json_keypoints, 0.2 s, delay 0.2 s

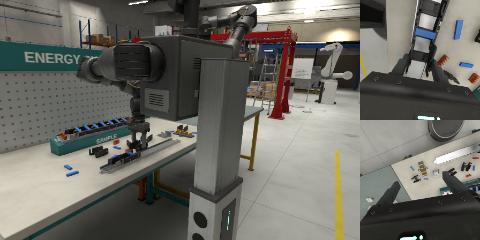R 326 -491 444, 0 0 -100, 0 100 0, 110. L 367 -15 73, 0 0 -100, 99 11 0, 57. Base. Camera -505 712 476, 62 -75 -23, -76 -64 4
{"right": {"points": [325.8, -490.7, 563.6, 325.8, -555.6, 443.6, 325.7, -425.6, 443.7]}, "left": {"points": [367.0, -14.7, 193.2, 405.1, -10.7, 73.1, 328.6, -19.0, 73.2]}, "base": [0.0, 0.0, 0.000]}

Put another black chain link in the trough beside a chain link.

{"right": {"points": [325.8, -490.6, 563.7, 325.8, -555.6, 443.7, 325.8, -425.6, 443.8]}, "left": {"points": [366.1, -15.4, 175.1, 399.9, -11.8, 55.1, 332.1, -19.1, 55.2]}, "base": [0.1, 0.0, 0.000]}
